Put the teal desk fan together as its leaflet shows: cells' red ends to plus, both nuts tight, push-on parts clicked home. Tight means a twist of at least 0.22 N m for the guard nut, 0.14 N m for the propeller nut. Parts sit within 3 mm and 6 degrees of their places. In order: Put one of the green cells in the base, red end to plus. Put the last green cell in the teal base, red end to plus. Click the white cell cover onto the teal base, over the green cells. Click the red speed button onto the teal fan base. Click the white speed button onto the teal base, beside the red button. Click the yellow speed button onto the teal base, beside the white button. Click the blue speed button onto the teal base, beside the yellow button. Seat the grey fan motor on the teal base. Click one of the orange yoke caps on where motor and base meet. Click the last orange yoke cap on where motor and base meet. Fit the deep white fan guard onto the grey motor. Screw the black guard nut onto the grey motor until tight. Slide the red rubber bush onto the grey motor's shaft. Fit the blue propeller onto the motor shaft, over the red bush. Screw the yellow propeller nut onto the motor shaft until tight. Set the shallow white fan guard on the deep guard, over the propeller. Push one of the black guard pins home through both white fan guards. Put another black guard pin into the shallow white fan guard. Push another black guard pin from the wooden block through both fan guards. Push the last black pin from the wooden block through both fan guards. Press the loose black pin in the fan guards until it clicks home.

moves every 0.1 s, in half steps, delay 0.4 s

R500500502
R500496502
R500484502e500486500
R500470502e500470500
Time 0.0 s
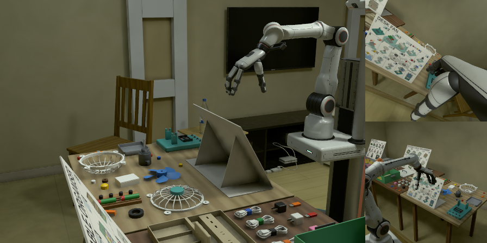C515 R577581690501600500405501469136t521485675i530648677m506649678r482650673l460647646e698523755

R502458502e500460500
R502450500e500458500
R500450500e500458500
R500452502e498458500
R500458502e500458500
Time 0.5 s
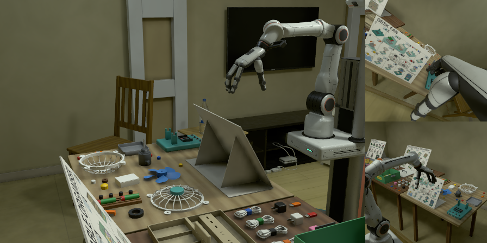C515 R577577691501600500405501469136t521485675i530648677m506649678r482650673l460647646e698518755

R500458502e500458500
R500460502e500460500
R500462502e500460500
R500460500e500460500
